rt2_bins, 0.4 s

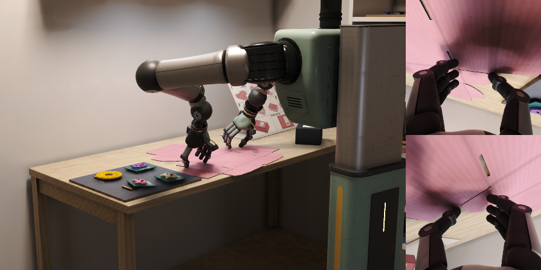R 748 -176 26, 44 16 -88, 9 97 22, 49, tips 0 -34 145, 23 33 146, 0 33 146, -23 33 146. L 606 122 28, 45 -15 -88, -14 96 -23, 57, tips 0 38 145, 23 -36 146, 0 -36 146, -23 -36 146. Base. Camera -1130 1235 563, 81 -54 -21, -55 -83 -1

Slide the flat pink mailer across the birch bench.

0 64 98 128 129 129 95 150 128 128 128 128 128 128 128 128 128 128 128 128 104 112 128 128 128 94 141 128 127 128 128 128 128 128 128 128 128 128 128 128 128 128
